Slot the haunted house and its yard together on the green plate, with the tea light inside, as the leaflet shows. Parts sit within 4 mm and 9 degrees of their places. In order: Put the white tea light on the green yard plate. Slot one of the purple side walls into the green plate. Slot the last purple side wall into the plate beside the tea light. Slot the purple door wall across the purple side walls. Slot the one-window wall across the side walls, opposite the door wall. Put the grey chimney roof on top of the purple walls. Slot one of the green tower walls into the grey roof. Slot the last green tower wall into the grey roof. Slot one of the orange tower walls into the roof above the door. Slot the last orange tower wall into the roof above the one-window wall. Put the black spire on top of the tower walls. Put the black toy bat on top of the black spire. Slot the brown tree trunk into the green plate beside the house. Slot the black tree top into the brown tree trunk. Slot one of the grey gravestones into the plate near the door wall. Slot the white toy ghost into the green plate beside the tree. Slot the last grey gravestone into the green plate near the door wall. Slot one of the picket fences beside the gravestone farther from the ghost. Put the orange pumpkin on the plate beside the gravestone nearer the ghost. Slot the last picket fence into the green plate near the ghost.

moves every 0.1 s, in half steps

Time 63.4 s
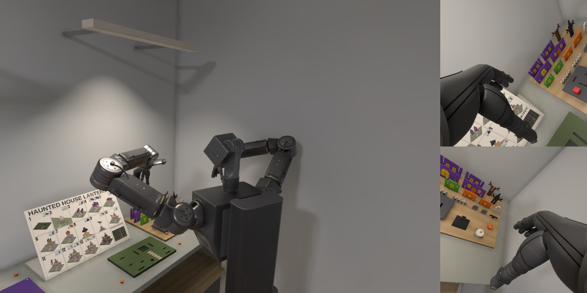C512 R499628626500600500442500582081t513490603i518589604m503590605r489590602l476588586e585568588 L406623575500600500558500418081t513510603i518411604m503410605r489410602l476412586e399581482

R502498499 L502498499
R502496499
R503488500502498503500
R504472505508498507500 L500500497
R507452510514496512500
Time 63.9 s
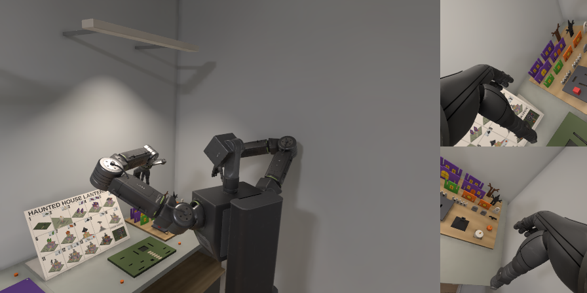C512 R499626626499600501441498581081t513490603i518589604m503590605r489590602l476588586e586569588 L406623575500600500558500418081t513510603i518411604m503410605r489410602l476412586e399581482

R512428516522492519500e544524489
R519406518530490523500e559536488
R527384519536490528500e569548485
R539364518544490532500e573560484
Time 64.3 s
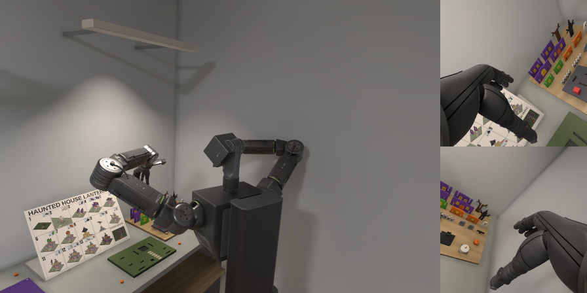C512 R500614629488598513439482577081t513490603i518589604m503590605r489590602l476588586e595574586 L406623575500600500558500418081t513510603i518411604m503410605r489410602l476412586e399581482

R552344516552490536500e576576485
R567328509560490540500
R586314500567494545500
R606306490573496550500
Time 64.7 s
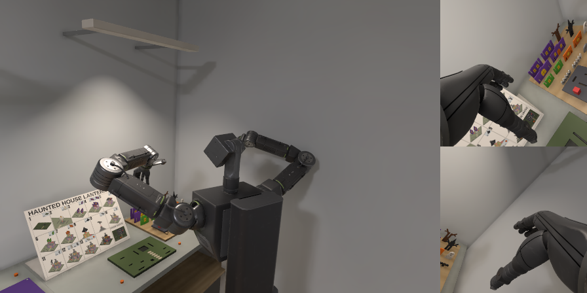C512 R510584633464582544444443560081t513490603i518589604m503590605r489590602l476588586e608588583 L406623575500600500558500418081t513510603i518411604m503410605r489410602l476412586e399581482

R627304476578500553500
R651310463581506557500
R672322452582512561500
R503500500500500500500
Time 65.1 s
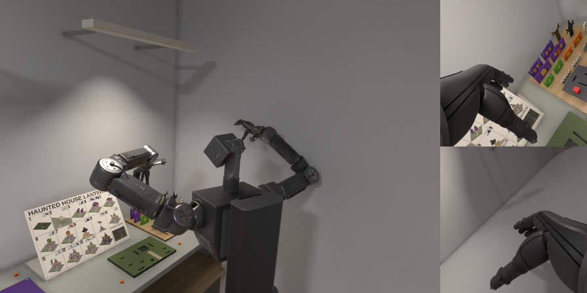C512 R525559630448554567460416537081t513490603i518589604m503590605r489590602l476588586e613605585 L406623574500600500558500418081t513510603i518411604m503410605r489410602l476412586e399581482

hold
hold
hold
R505496496501500502500
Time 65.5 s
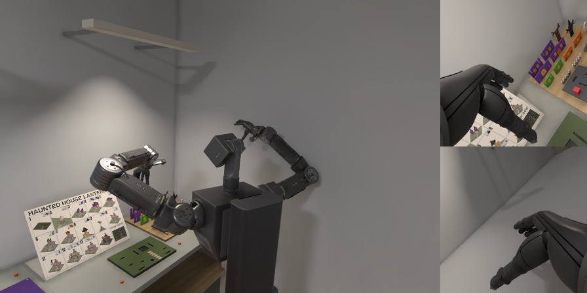C512 R525558631448554567460416536081t513490603i518589604m503590605r489590602l476588586e613605585 L406623575500600500558500418081t513510603i518411604m503410605r489410602l476412586e399581482

hold
R503496498 B500505500
B500518500
B500533499
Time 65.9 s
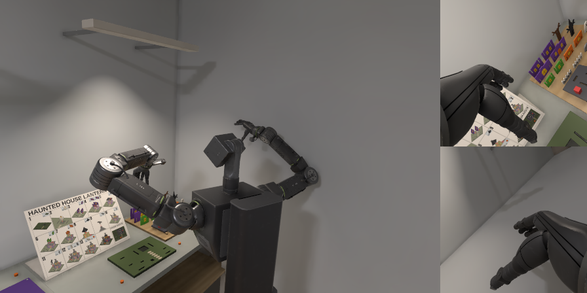C512 R525558631448553567461415536081t513490603i518589604m503590605r489590602l476588586e610605583 L406623575500600499558500418081t513510603i518411604m503410605r489410602l476412586e396581481

B500541499
B500540500
R498498494 B500530501
hold
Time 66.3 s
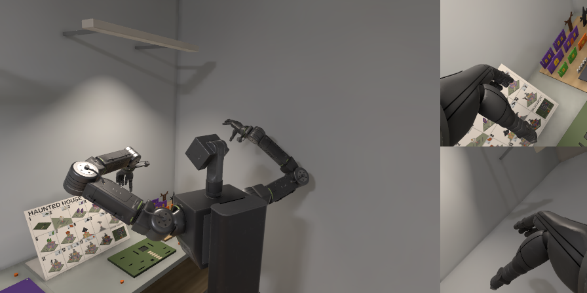C512 R507557617448553567460416535081t513490603i518589604m503590605r489590602l476588586e597605574 L388623562501600500558500418081t513510603i518411604m503410605r489410602l476412586e383581471

hold
hold
hold
hold
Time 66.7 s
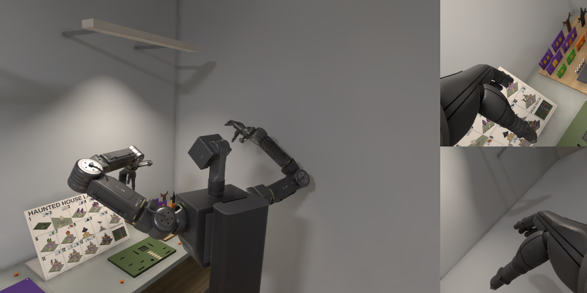C512 R511559621448553567461415537081t513490603i518589604m503590605r489590602l476588586e597605574 L392622565500600499557500418081t513510603i518411604m503410605r489410602l476412586e383581471

hold
hold
hold
hold
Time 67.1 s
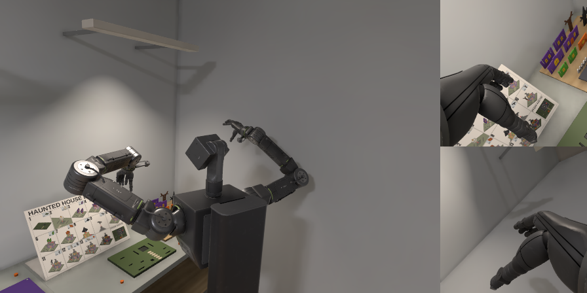C512 R509558619448553567460416536081t513490603i518589604m503590605r489590602l476588586e597605574 L390623563500600500558500418081t513510603i518411604m503410605r489410602l476412586e383581471

hold
hold
hold
hold
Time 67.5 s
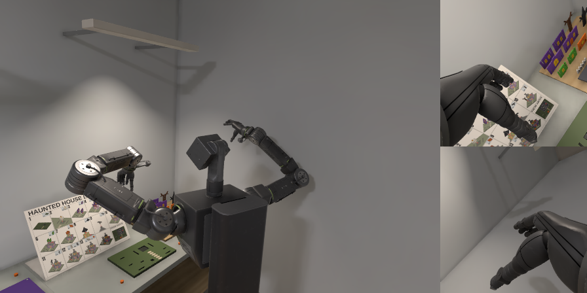C512 R509558619448553567460416536081t513490603i518589604m503590605r489590602l476588586e597605574 L390623564500600500558500418081t513510603i518411604m503410605r489410602l476412586e383581471

R510488487503498500500 L494498489t500498501i500502501m500503500r500503500l500502501
R522476473508496501500 L488500481t500492501i500508501m500508500r500508500l500506503
R538458454514492502500 L477514467500498500500t500489501i500512501m500512500r500512500l500508504
R548444438517490502500 L468536454t500488500i500512500m500512500r500512500
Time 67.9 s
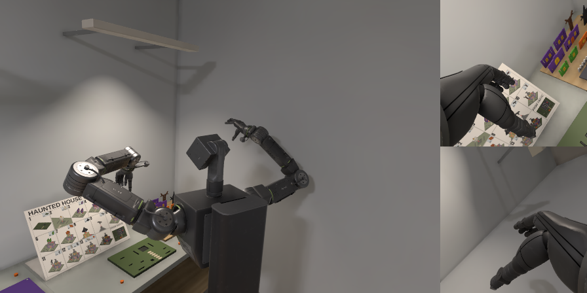C512 R512556617447551568460415533081t513490603i518589604m503590605r489590602l476588586e597607574 L389623562500600500558500418078t513506604i518416606m503415605r490415602l476416588e382582468

R558434428520488503500 L459560443500496500500t500488500i500511500m500512500r500512500l501506503
R563428421522486503500 L454578437t500494500i500502500m500502500r500506500l501506502
R567426419525486503500 L452590434501496502500t501481499i500510500m500506500r500505500l500507502e483560435
R568424418525486503500 L452596434t500498500i500503500m500503500
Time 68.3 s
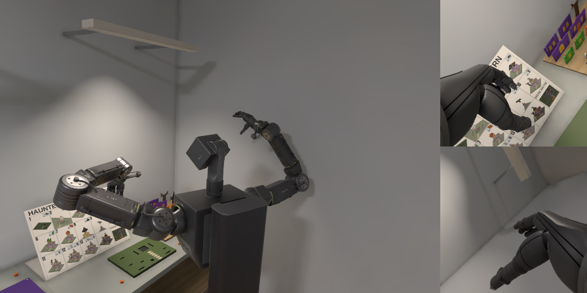C512 R522543604440541569460410518081t513490603i518589604m503590605r489590602l476588586e598609574 L381635552500600500559500419052t513492605i518427606m503426605r490428602l477425591e378591458

R569424419525486503500 L454598437498496501500t500487499i500507500m500505500
R569424419525486503500 L455600438498496501500t499506500i500498500m500501500l500501500e492578440
R569424419524486505500 L458602442e496582445
R569424419524486505500 L460604445500496500500e500580444
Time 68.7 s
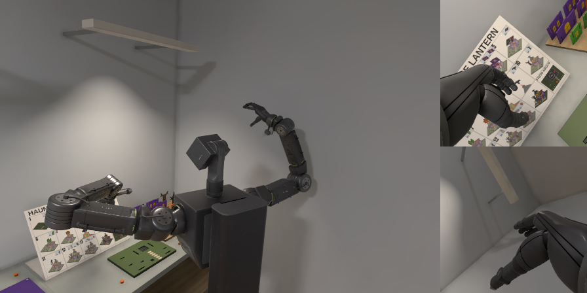C512 R534530591434530569461408502081t513490603i518589604m503590605r489590602l476588586e599607570 L373652542500600500561500421045t512488604i518431606m503430605r490429602l477428592e377604448

R569424419524486505500 L464600450
R569424419526486505500 L472594456
R569424419526486505500 L481578469
R568424421525486503500 L488560481
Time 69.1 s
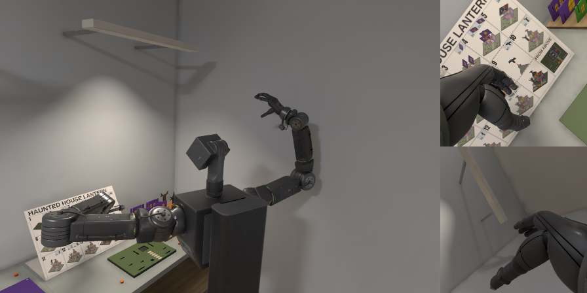C512 R545517578428518567463408485081t513490603i518589604m503590605r489590602l476588586e601601565 L368668535500600500562500422049t512491604i518430606m503430605r490429602l477428592e378613441

R566428425524486505500 L494536489
R559434430521488504500
R548448444518490504500
R536460458512492503500
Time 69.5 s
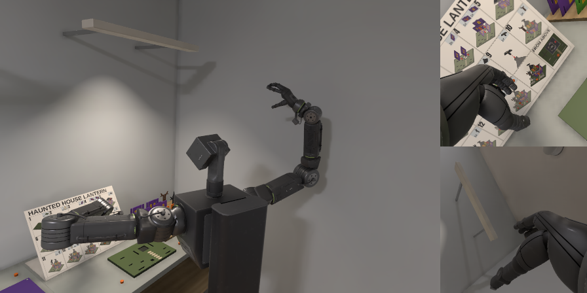C512 R554506567423510563466410473081t513490603i518589604m503590605r489590602l476588586e602594558 L367673533500600500562500422049t512491604i518430606m503430605r490429602l477428592e378614441

R522476476
R510488487504498502500
hold
hold
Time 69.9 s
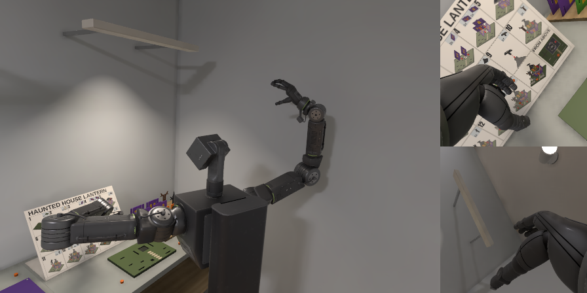C512 R557502563422506562468411468081t513490603i518589604m503590605r489590602l476588586e602592556 L367673533500600500562500422049t512491604i518430606m503430605r490429602l477428592e378614441

hold
hold
hold
R503500498
L502498499
hold
R502498496
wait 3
R500496497 L500496497
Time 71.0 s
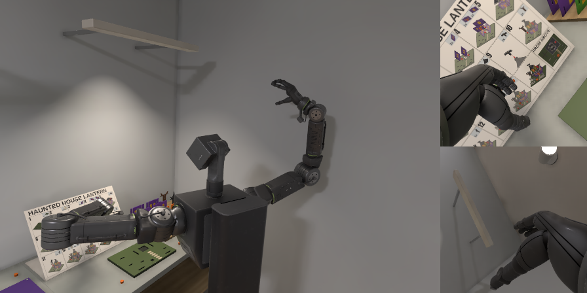C512 R558502563422506562468411468081t513490603i518589604m503590605r489590602l476588586e602592556 L367673533500600500562500422049t512491604i518430606m503430605r490429602l477428592e378614441

R502488499e498488504 L500488497e500492500
R502474499e498474504 L500474500e500478500
R502458499e500458503 L500458500e498464501
R500446497e499446498 L502444499e500450500
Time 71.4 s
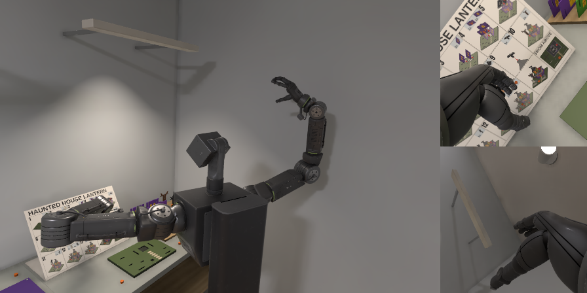C512 R558498563422506562468411468081t513490603i518589604m503590605r489590602l476588586e602588556 L367669534500600500562500422049t512491604i518430606m503430605r490429602l477428592e378612441

R500438497e499440496 L500438497e502446499
R502438496e499438496 L500438497e500446500
R502438496e498440497 L500438497e500446500
R500446497e499446498 L502444499e500448500
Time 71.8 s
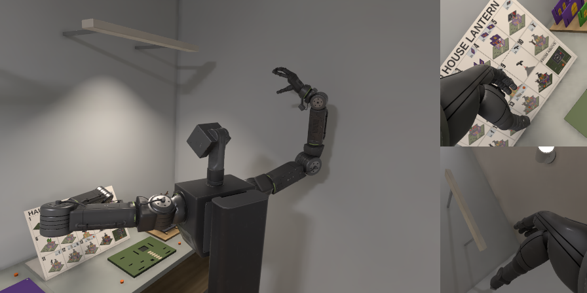C512 R558488563421506562468411468081t513490603i518589604m503590605r489590602l476588586e602578556 L367659533500600500562500422049t512491604i518430606m503430605r490429602l477428592e378602440

R502450499e500450500 L502450499e498450501
R502450499e501450502 L502452499e498450501
R502446499e501446502 L500446500e498446501
R500444497e500444500 L499442498e498442501
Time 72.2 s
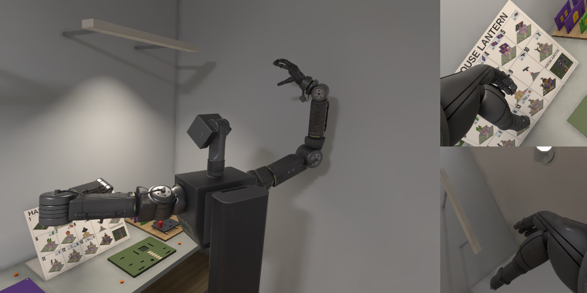C512 R558479563422506562468411468081t513490603i518589604m503590605r489590602l476588586e602569556 L367650534500600500562500422049t512491604i518430606m503430605r490429602l477428592e378594440

R500446497e500446500 L500446497e500444500
R500446497e500446500 L500446497e500446500
R500446497e500446500 L502446499e498448501
R500448497e501448502 L502448499e500446503
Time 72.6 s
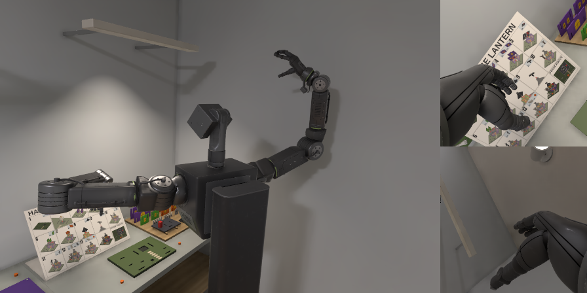C512 R558470563422506562468411468081t513490603i518589604m503590605r489590602l476588586e602560556 L367641533500600500562500422049t512491604i518430606m503430605r490429602l477428592e378584440

R502458499e502456506 L502456499e498446504
R502470499e502470509 L499470498e500458503
L499484498e500478503
hold
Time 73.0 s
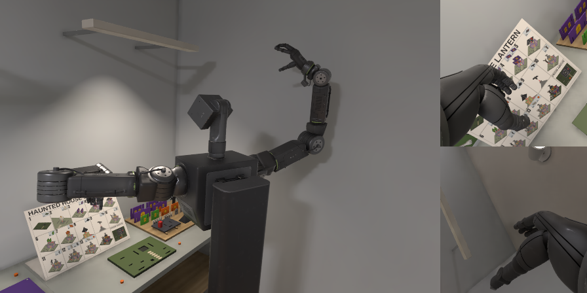C512 R558464563422506562468411468081t513490603i518589604m503590605r489590602l476588586e602554557 L367635533500600500562500422049t512491604i518430606m503430605r490429602l477428592e378577441

R500498497
hold
hold
B500499498
L502498499 B502495491
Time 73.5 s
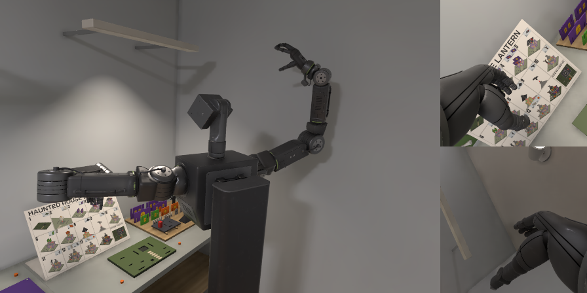C512 R558464562422506562468411468081t513490603i518589604m503590605r489590602l476588586e602554557 L367635534500600500562500421049t512491604i518430606m503430605r490429602l477428592e378577441

B505488480
B508480468
B510473457
B512467448
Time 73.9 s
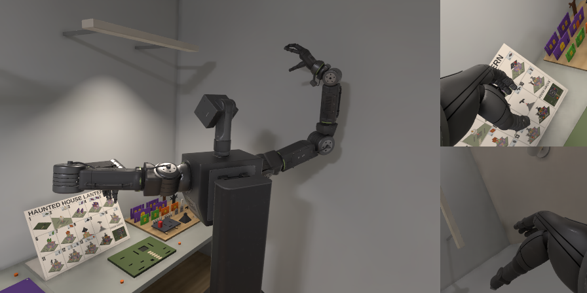C512 R572464564429506570464411472081t513490603i518589604m503590605r489590602l476588586e614554555 L379635557500600500553500415049t512491604i518430606m503430605r490429602l477428592e379577460

B513462440
B514459433
B515456428
B516454425
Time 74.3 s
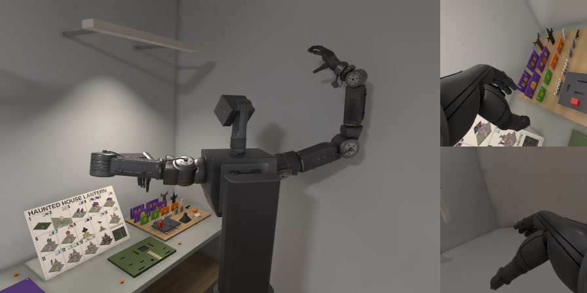C512 R596464565443506582460411479081t513490603i518589604m503590605r489590602l476588586e637554546 L405635592500600500537500407049t512491604i518430606m503430605r490429602l477428592e389577500

B516452424
B515453425
B515455428
B515458432
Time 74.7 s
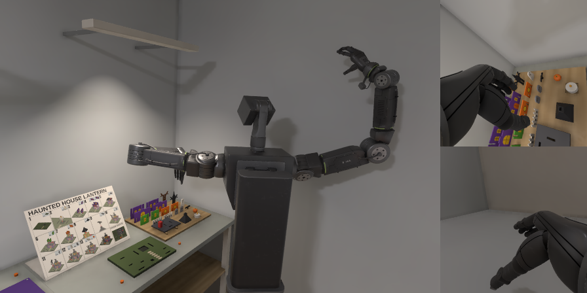C512 R630464557466506594456411490081t513490603i518589604m503590605r489590602l476588586e661554530 L452635632500600500512500401049t512491604i518430606m503430605r490429602l477428592e409577542

B513462438
B511467446
B510473456
B508479466
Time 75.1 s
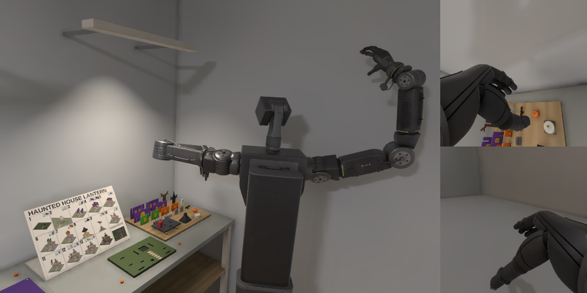C512 R648464548481506598455411496081t513490603i518589604m503590605r489590602l476588586e676554516 L484634650499600500496500400049t512491604i518430606m503430605r490429602l477428592e429577570

B505486477
B503494489
hold
hold
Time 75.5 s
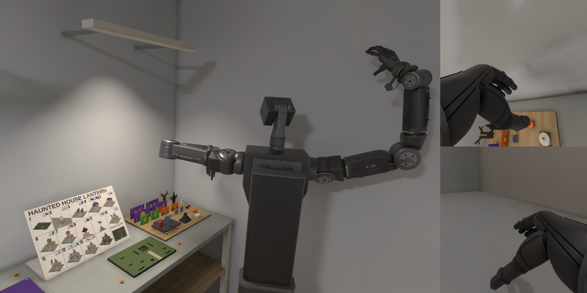C512 R651464546484506598455411498081t513490603i518589604m503590605r489590602l476588586e679554511 L490635653500600500493500400049t512491604i518430606m503430605r490429602l477428592e435577576

hold
hold
hold
hold
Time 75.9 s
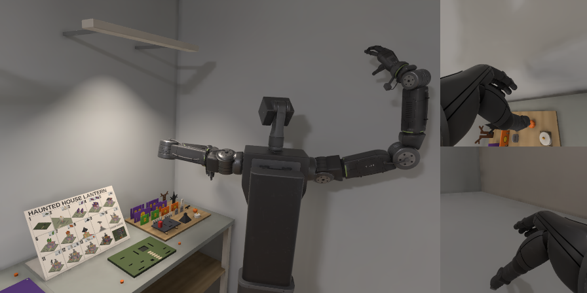C512 R651464546484506598455411498081t513490603i518589604m503590605r489590602l476588586e679554512 L490635653500600500493500400049t512491604i518430606m503430605r490429602l477428592e435577577

hold
hold
hold
E512498
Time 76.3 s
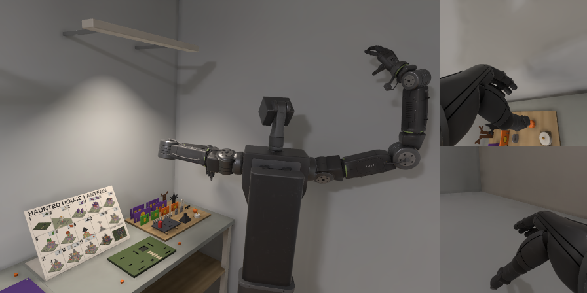C512 R650464546484506598455411498081t513490603i518589604m503590605r489590602l476588586e679554512 L490635653500600500493500400049t512491604i518430606m503430605r490429602l477428592e435577577

E538493
E566487
E582485
E575486
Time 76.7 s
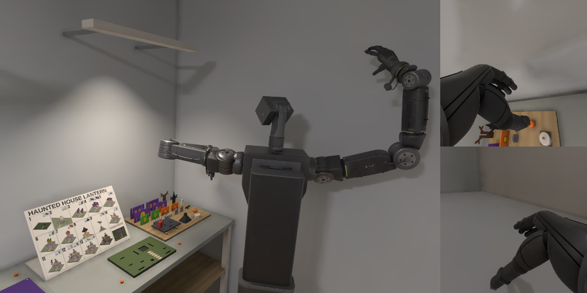C512 R651464546484506598455411498081t513490603i518589604m503590605r489590602l476588586e679554512 L490635653500600500493500400049t512491604i518430606m503430605r490429602l477428592e435577577

E549491
hold
hold
hold
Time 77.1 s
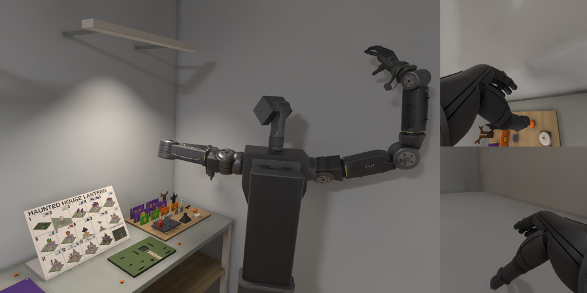C512 R650464546484506598455411498081t513490603i518589604m503590605r489590602l476588586e679554512 L490635653500600500493500400049t512491604i518430606m503430605r490429602l477428592e435577577

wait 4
Lt500503500i499497500m500505498r500502500
Lt501509501i498490501m500519490r500514495l501507500
Lt500515500i496485499m501529474r501529482l504526494
Lt500516499i496485498m502528464r502534463l506540475
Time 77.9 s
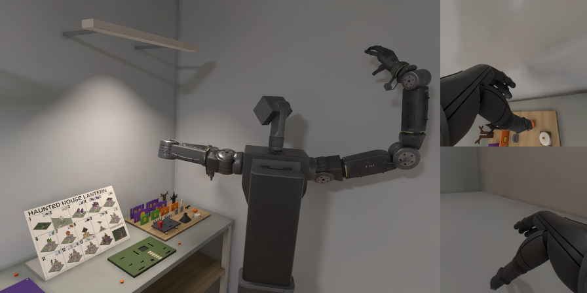C512 R650464546484506598455411498081t513490603i518589604m503590605r489590602l476588586e679554512 L490635653500600500493500400053t513499605i516420606m503448595r490444597l478437592e435577577

Lt500511498m502516471r502523461l504531462
Lr501508473l501515466
Lm500502494r501501490l500501482
Lt500501500m500500495l500499493
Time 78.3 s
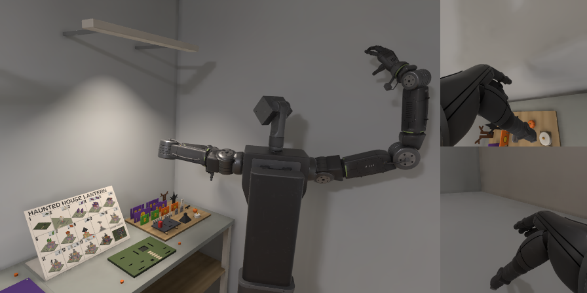C512 R650464546484506598455411498081t513490603i518589604m503590605r489590602l476588586e679554512 L490635653500600500493500400060t513510603i513411604m505464567r492466559l482468555e435577577

L497500501t500492501i500503501r500500497l501499497
L490500505498500499500t500486501i500508501
L481506511496500499500t500485501i500511501
L467532517491500499500t500488500i500512500
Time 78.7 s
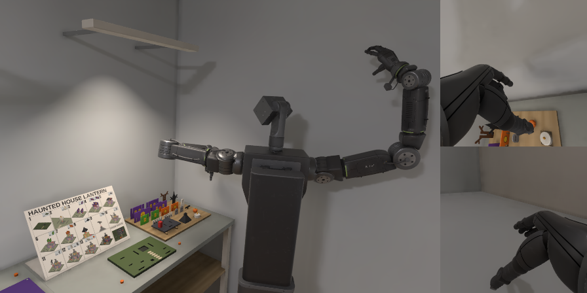C512 R651464546484506598455411498081t513490603i518589604m503590605r489590602l476588586e679554512 L489635653500600500493500400048t513501605i513417605m505463563r492466556l482467551e435577577

L456562519491500499500t500495500i500511500
L448592514491500499500t500496500i500506500
L445610507t500495500i500504500
L447622494t500489499i500508500m500500498r500500498l500500498
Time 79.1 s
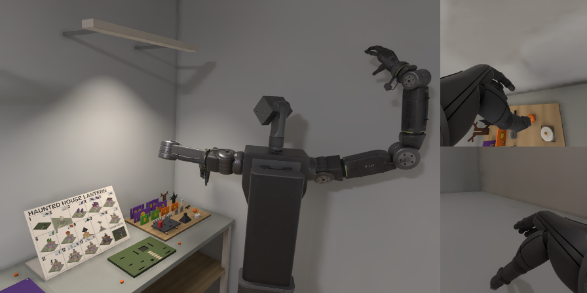C512 R650464546484506598455411498081t513490603i518589604m503590605r489590602l476588586e679554512 L481648656501600494493494400033t513492605i513429605m505463562r492466556l482467551e436579578

L450626484502498501500t500497500i500505500m500500499r500500499l500500499e503534502
L457628474503498502500t500503500i499500500m500500501e503536502
L461628468506498502500i500496500m500500501l500500501
L470622466506500502500t500504500
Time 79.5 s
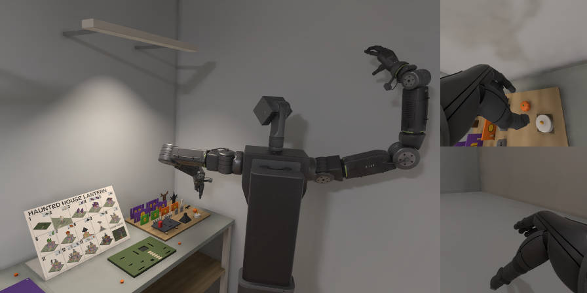C512 R650464546484506598455411498081t513490603i518589604m503590605r489590602l476588586e679554512 L473670653500600495494495400030t512490604i512431605m505463562r492466555l482467549e436585579

L476614468506500502500
L485594476
L492570483
L497540491503500499500
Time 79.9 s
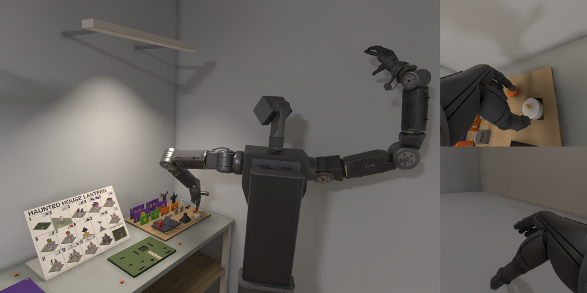C512 R650464546484506598455411498081t513490603i518589604m503590605r489590602l476588586e679554512 L470687649499600498494497400032t512491604i513430605m505463562r492466555l482467550e438591582

hold
hold
hold
hold
hold
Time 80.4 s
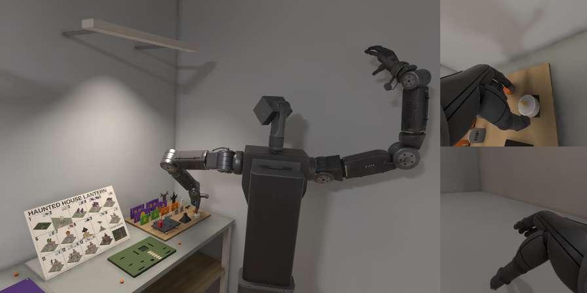C512 R650464546484506598455411498081t513490603i518589604m503590605r489590602l476588586e679554512 L470689649500600498494498400032t512491604i513430605m505463562r492466555l482467550e438592582

Le498512492
Le494520480
Le493524474
L498498499e495528475
